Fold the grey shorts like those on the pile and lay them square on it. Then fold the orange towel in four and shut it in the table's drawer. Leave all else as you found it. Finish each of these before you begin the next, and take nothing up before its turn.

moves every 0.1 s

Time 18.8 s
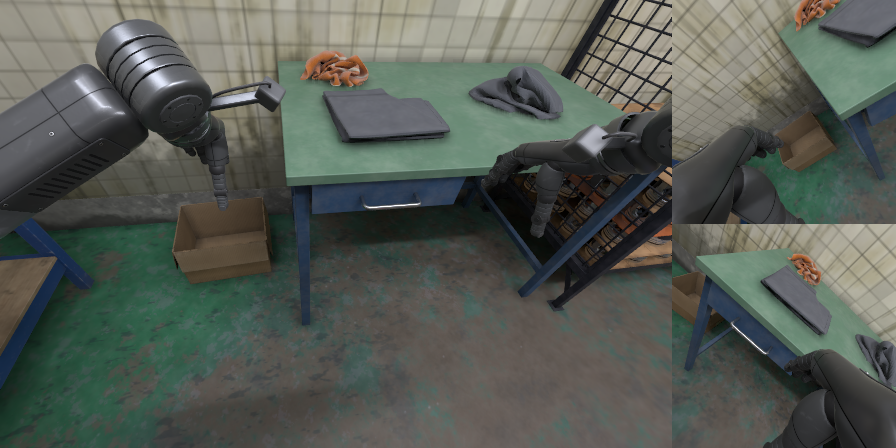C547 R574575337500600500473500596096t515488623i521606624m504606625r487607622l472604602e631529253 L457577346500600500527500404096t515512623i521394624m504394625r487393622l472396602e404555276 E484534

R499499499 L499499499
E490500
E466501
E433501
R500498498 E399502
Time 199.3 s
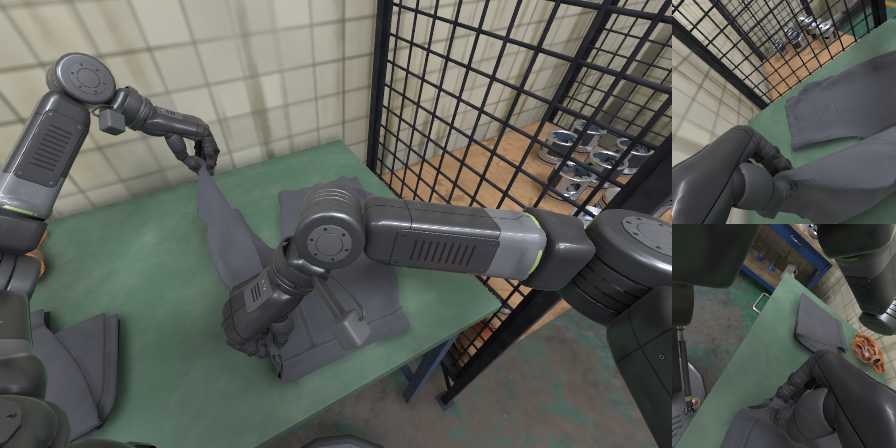C547 R474603290500600500406500465001t514533625i521549625m504550627r488547622l473549609e572563293 L431587375504600502415504447000t516461625i522446626m505447626r487453622l472451609e387576298 E517543

R514493505 L522487508
R514493504 L522487508
R514493504 L522487508
R514493505 L523488508
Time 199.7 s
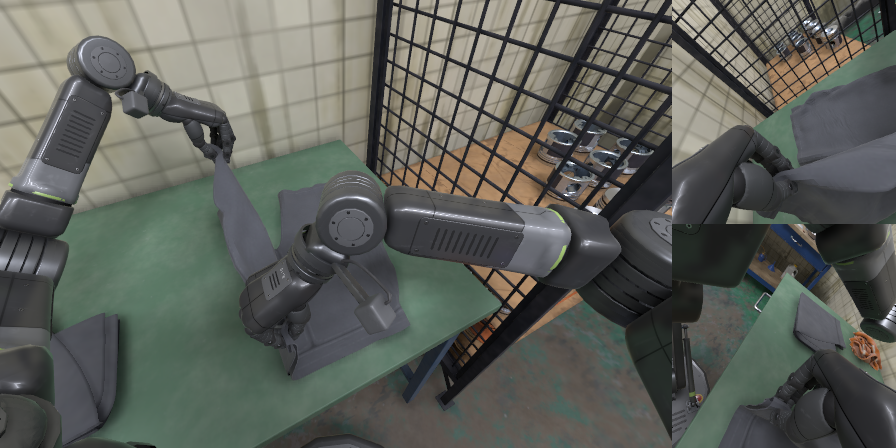C547 R479600292500600500406500465001t514533625i521549625m504550627r488547622l473549609e577562292 L438583378504600503416505446000t516461625i522446626m505447626r487453622l472451609e393575304 E517543

R514494505 L523489508501499499500
R515494505 L524490508
R515495505 L524492508
R515496505 L524493508
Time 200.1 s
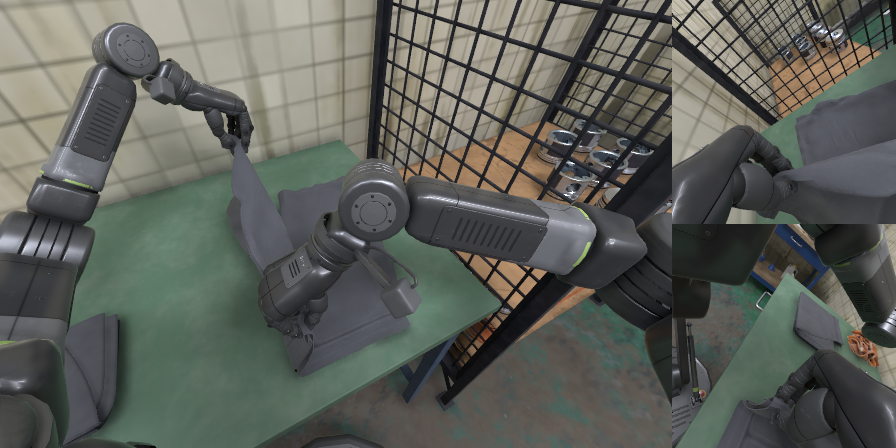C547 R484598295500600500406500465001t514533625i521549625m504550627r488547622l473549609e581561290 L448580382505600503416506445000t516461625i522446626m505447626r487453622l472451609e400575310 E517543

R515497505 L524495509
R516498505 L524497509501499499500
R516500505 L525499509
R515501505 L524502508
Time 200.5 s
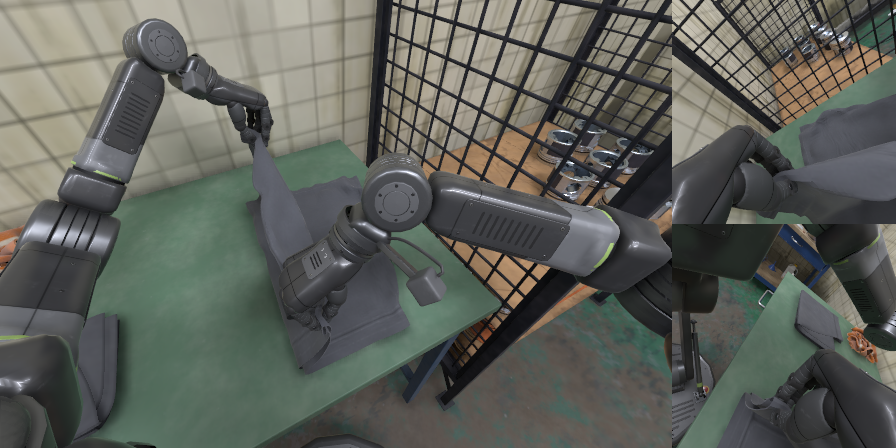C547 R490598297500600500406500465001t514533625i521549625m504550627r488547622l473549609e586562288 L457579386506600504417507445000t516461625i522446626m505447626r487453622l472451609e406574315 E517543

R514502505 L524504508
R514503505 L523507508501500499500
R515505505 L523508508
R514505505 L522509508
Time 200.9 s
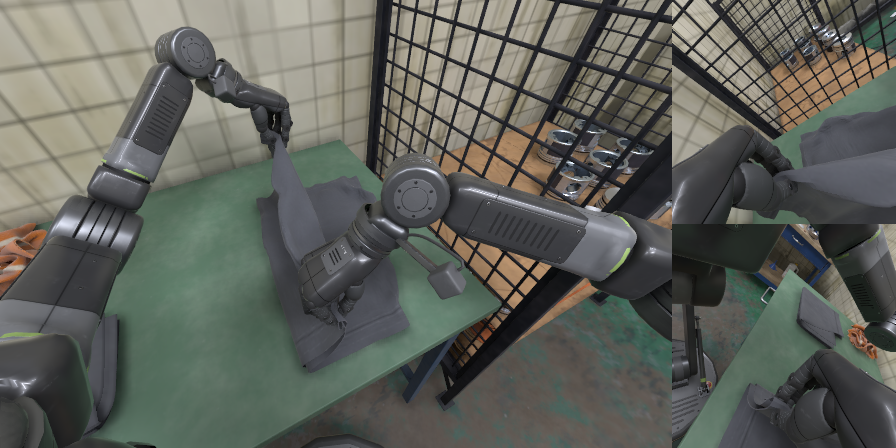C547 R497600300500600500406500465001t514533625i521549625m504550627r488547622l473549609e590564286 L468583391507600504417508445000t516461625i522446626m505447626r487453622l472451609e413575318 E517543

R513506505 L522510508501499500500
R513507504 L522512507
R513507504 L520512506
R511506503 L516510505
